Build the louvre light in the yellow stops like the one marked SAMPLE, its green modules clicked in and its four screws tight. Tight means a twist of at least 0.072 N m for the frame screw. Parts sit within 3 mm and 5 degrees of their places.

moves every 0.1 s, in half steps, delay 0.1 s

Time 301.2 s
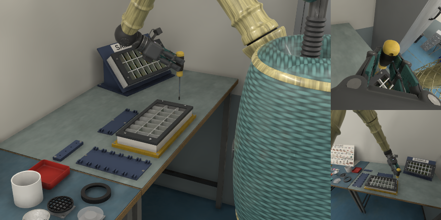C525 R509641664583552522527498404032e515521595

R443494533502488502500
R461492521500490502500
R481496510
hold
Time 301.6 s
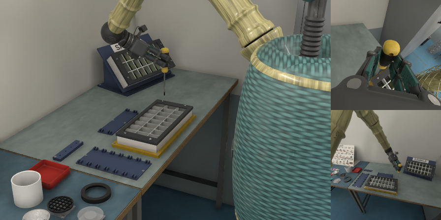C525 R497640671580553528534498406032e512524596

R500498500
hold
hold
hold
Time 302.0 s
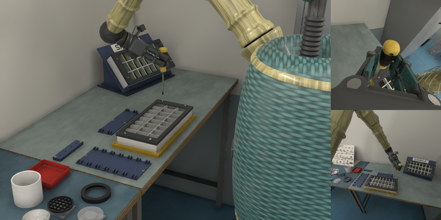C525 R497640671580553528534498406032e512524596

R500502498
R501504494502500500500
R499504490
R499504488
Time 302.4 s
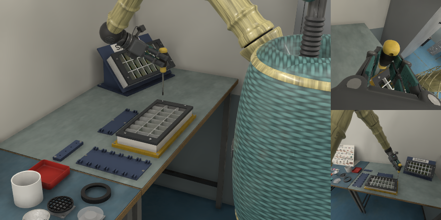C525 R497641670580553529534499406032e511524595

R501506488
R501506490
R499506492
R499504490502502500500
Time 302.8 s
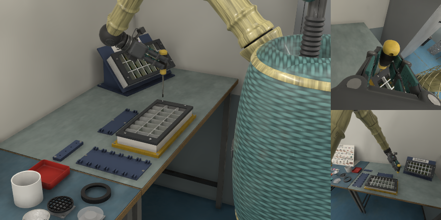C525 R497642668580553529534499406032e510524594

R501504492
R500506496500500500500
R502508498
R502508500
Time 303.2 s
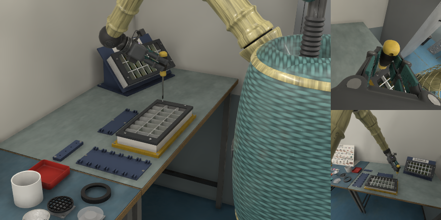C525 R497644667580553529534500406032e510525594

R502506500
R502506498
R502506498
R502506498
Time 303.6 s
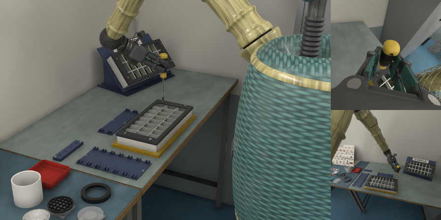C525 R497645667580553529534500406032e509525594

R504506499
R500498500
hold
hold
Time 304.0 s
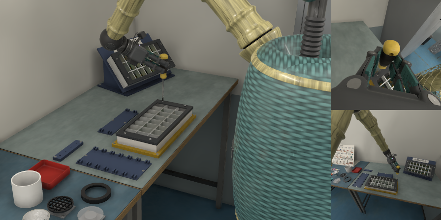C525 R497645667580553529534500406032e509525594

hold
hold
hold
R502498500500504500500
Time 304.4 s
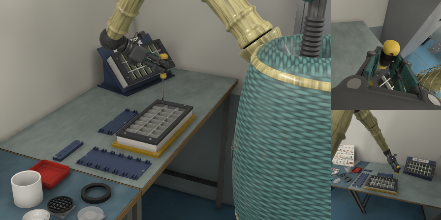C525 R497645667580553529534500406032e509525594

R502498500500508498500
R500500500500512498500
R500504500500514500500
R502506502500522500500
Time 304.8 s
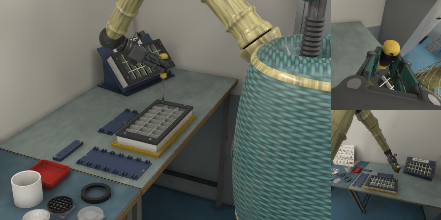C525 R497645667582552523527500404032e508527597

R501506504498532498500
R501506504498538498500
R501506504500538500500
R502506502502538502500
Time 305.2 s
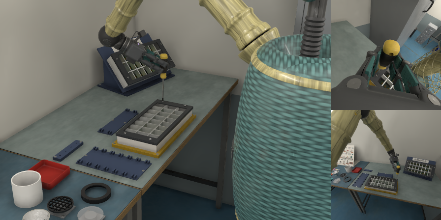C525 R497646668586552502503499400032e507533604

R504506502502538502500
R501506504500538500500
R501506504500538500500
R504506502500538500500e517520540
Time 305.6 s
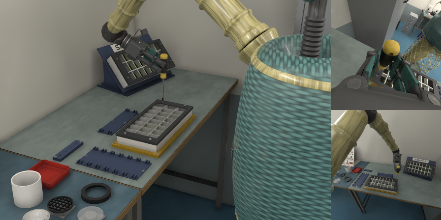C525 R497646669582552477474499404032e509539612

R504506502502538500500
R504506502502538500500
R504506502502538500500
R506506503502538500500
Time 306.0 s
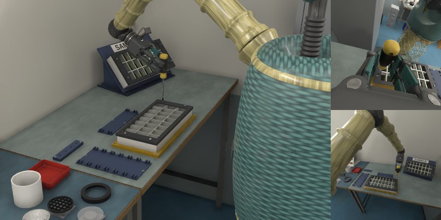C525 R498646670572552454447499415032e512543620

R506506503502538500500
R506506503502538500500
R504506500502538500500
R504504500502538500500
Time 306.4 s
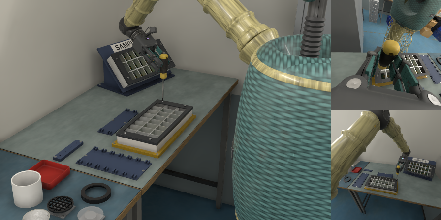C525 R499646671556552435425499434032e518544626

R506504501502538500500
R506504501502538500500
R504504500502540498500
R504504500502540498500
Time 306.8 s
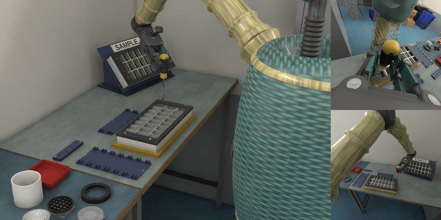C525 R500646671535552422409498458032e524543631

R504504500502538498500
R504504499502530498500
R502504498502520498500
R498500500500500500500
